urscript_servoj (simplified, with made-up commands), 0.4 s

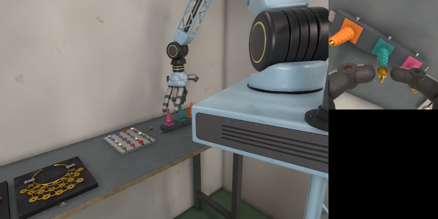R joints 52 44 28 112 -38 33 -102, 591 -306 116, 1 0 -100, -23 97 -1, 20, tips 0 -24 158, 30 124 157, 0 20 160, -30 125 157. Torso joints 610. Base. Camera -55 582 457, 62 -72 -31, -77 -63 -7
servoj([0.9084, 0.7763, 0.4920, 1.9469, -0.6567, 0.5738, -1.7783])
rq_move(221)
set_thumb([0.000, -0.024, 0.158])
set_index([0.030, 0.124, 0.157])
set_middle([0.000, 0.020, 0.160])
set_ring([-0.030, 0.125, 0.157])
set_torso([0.610])
set_base([0.000, 0.000, 0.0000])

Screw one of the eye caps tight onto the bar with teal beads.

servoj([1.0462, 0.8425, 0.6757, 1.9487, -0.8651, 0.6601, -2.4576])
set_thumb([0.000, -0.023, 0.158])
set_ring([-0.030, 0.124, 0.157])
set_base([0.000, 0.000, 0.0003])
